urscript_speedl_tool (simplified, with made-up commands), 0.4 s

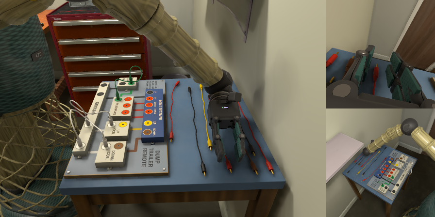R 155 445 430, -1 34 -94, -100 0 1, 36. Camera 493, -2 58 82, 100 3 0

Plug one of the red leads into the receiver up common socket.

speedl(in_tool([-0.007, 0.001, -0.001, 0.04, 0.00, -0.02]), a=5)
rq_move(207)
